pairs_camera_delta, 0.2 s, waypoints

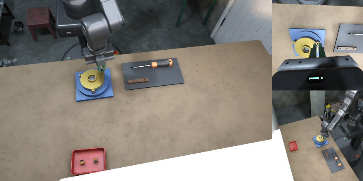R -147 -96 796, -5 47 88, 95 -23 18, 7. Base. Camera 750, 6 -47 -88

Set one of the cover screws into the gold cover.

position x=+0 y=+0 z=+1 rotation rx=+0.0 ry=+0.0 rz=+0.1 grip=-7 | base forward=+0 left=+0 turn_left=+0.0
